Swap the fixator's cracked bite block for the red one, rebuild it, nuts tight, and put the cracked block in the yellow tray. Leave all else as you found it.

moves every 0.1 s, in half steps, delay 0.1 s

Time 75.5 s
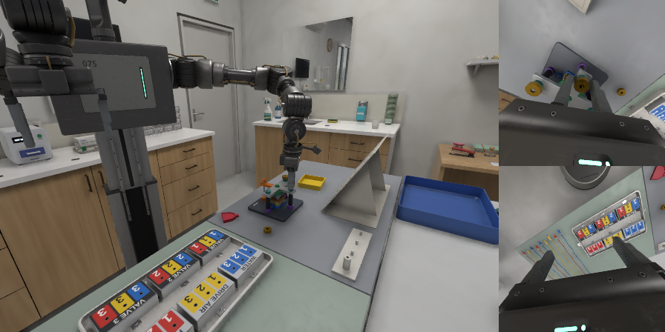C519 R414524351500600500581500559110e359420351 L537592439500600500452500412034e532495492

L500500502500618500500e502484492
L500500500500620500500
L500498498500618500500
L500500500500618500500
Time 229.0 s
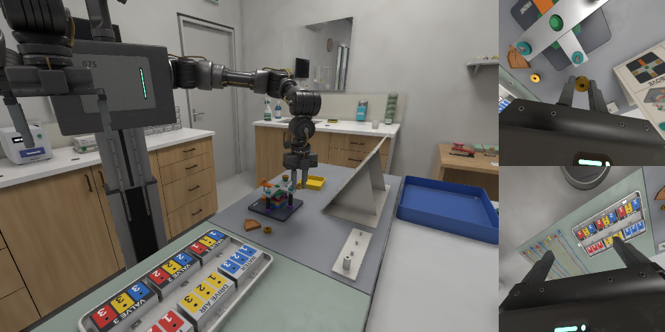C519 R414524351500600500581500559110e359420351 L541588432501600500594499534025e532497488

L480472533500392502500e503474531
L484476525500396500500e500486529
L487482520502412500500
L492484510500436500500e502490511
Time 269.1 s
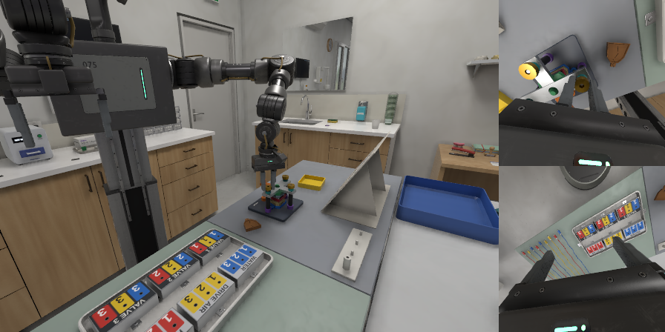C519 R414524351500600500581500559110e359420351 L515592434500600500400500499025e532488481

L500502498500618500500
L500502500500620500500
L500502500500622500500
Re500500500 L500502500500622500500e501508504
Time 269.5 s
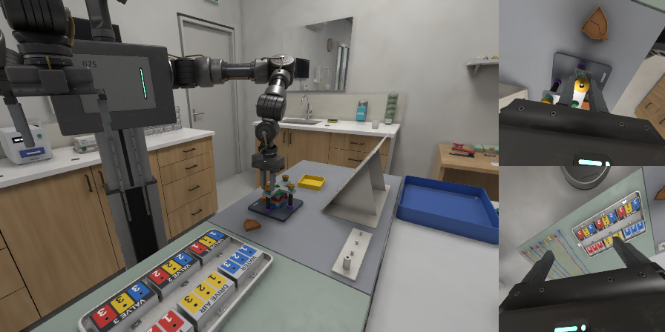C519 R414524351500600500581500559110e359420350 L515592434500600500434500575025e532488481

L500502500500620500500
L500502500500612500510
L500502500500572500509
L500502500500528500500
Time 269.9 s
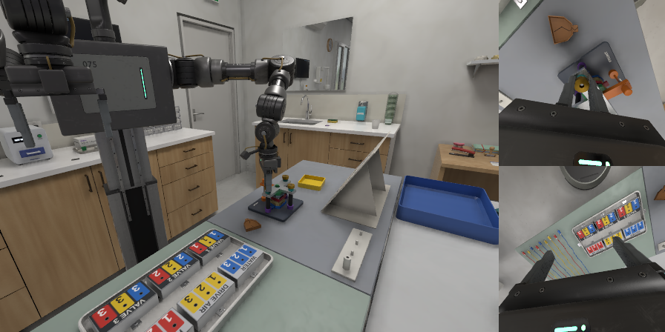C519 R414524351500600500581500559110e359420350 L515592434500600500501500600035e532488481

hold
L500500500500492500500
L500498500500450500500
L500496500500404500500
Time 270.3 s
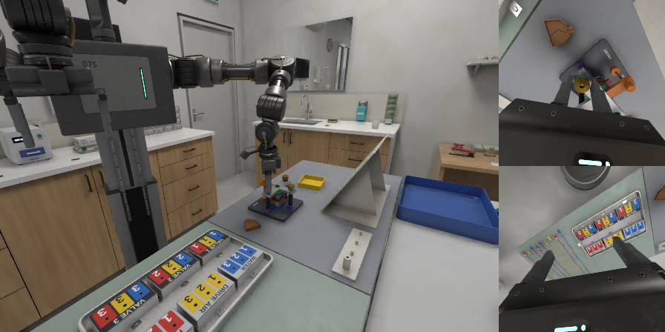C519 R414524351500600500581500559110e359420350 L515592434500600500498500600034e532489481

L500498500500380500500e501506506
L500498500500376500500
L500500500500374500500
L500500500500374500500e501508506
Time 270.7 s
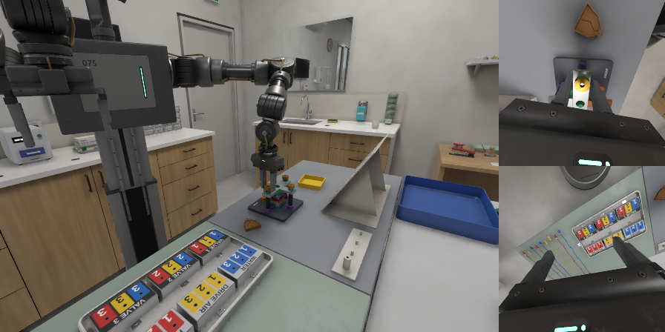C519 R414524351500600500581500559110e359419350 L515592434500600500423500564034e532490482

L500500500500376500500
L500500500500376500500
L500500500500376500500
L500500500500376500500e500504502
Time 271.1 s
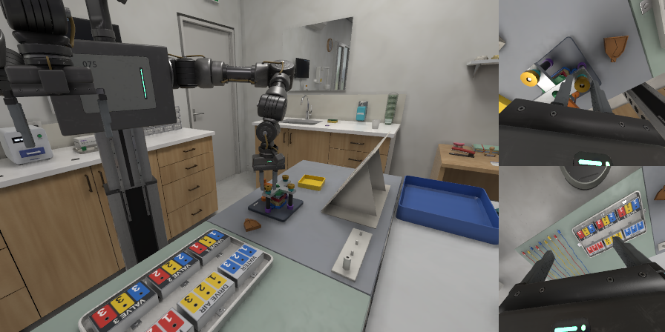C519 R414524351500600500580500559110e359420350 L515592434499600500405499470034e532493484

L500500500500376500500
L498500500500376498500
L500500500500374498500
L500498500500376500500
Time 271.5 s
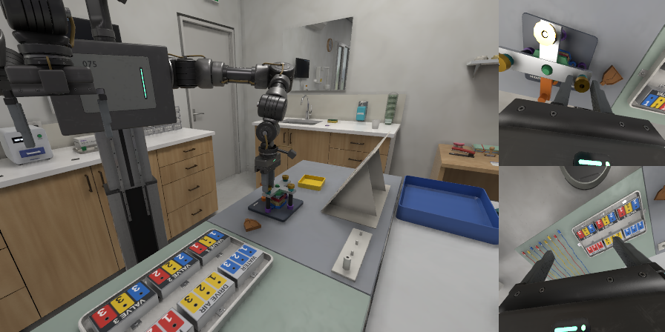C519 R414524351500600500581500559110e359420350 L515592434500600500464500407034e532495485

L500500500500376500500e500506502
L498500500500374500500
L500500498500376500500
L500500500500376500500e500506502
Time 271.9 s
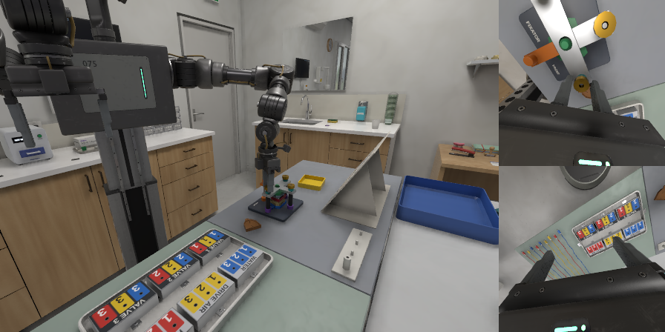C519 R414524351500600500581500559110e359420350 L515592434500600500550500414034e532497486

L500500502500374500500
L498498500500376500500
L500500500500376500500
L500500500500376500500e500502500
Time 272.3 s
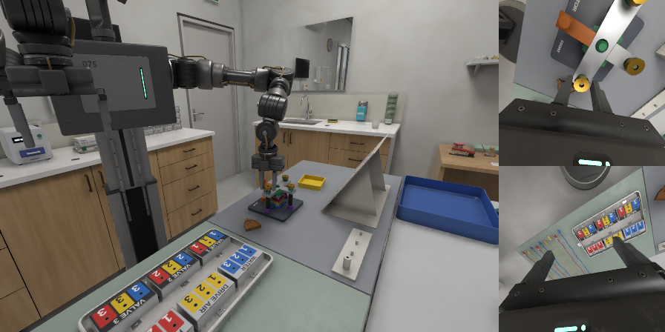C519 R414524351500600500580500559110e359420350 L515592434500600500599500486034e531498487

L500500500500376500500
L498498500500382500466
L498500502500412500500
L500500500500448500500
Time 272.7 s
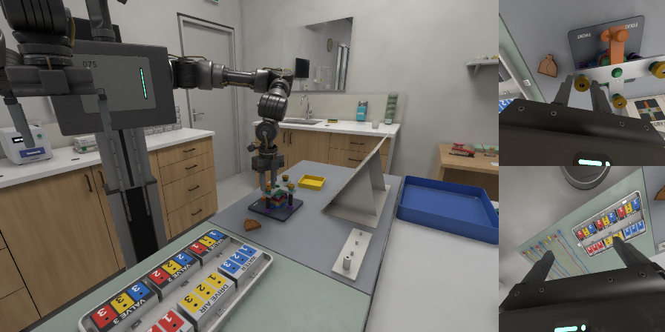C519 R414524351500600500581500559110e359420350 L515592434500600500579500561029e531499487

L500500500500476500500
L500500500
hold
hold
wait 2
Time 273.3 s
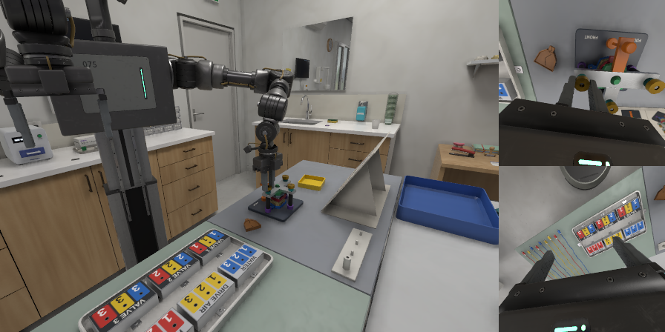C519 R414524351500600500581500559110e359420350 L515592434500600500573500569025e531500487

L500500500500548500500
L500500500500594500500
L500500500500616500500e501486494
L500500500500618500500
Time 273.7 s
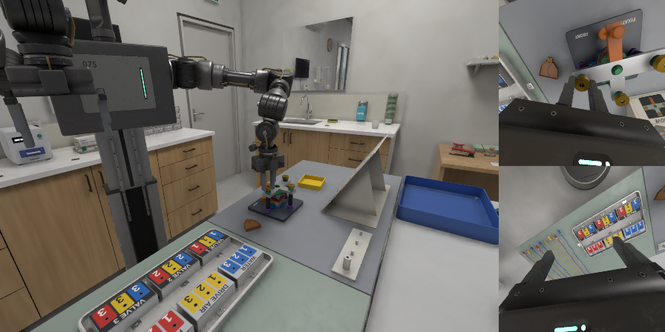C519 R414524351500600500581500559110e359420350 L515592434500600500597500523025e531499487

L500500500500618500500
L500500500500618500500
L502500500500618500500
L502500500500618500500e501490496
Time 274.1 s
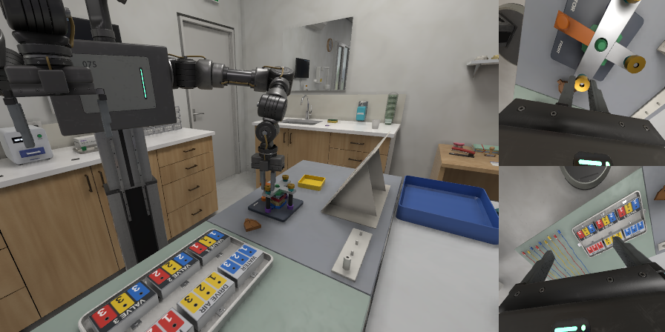C519 R414524351500600500581500559110e359420350 L515592434500600500587500451025e531498486

L502500500500618500500
L502500500500618500500
L502500500500618500500
L502500500500618500500e501490496
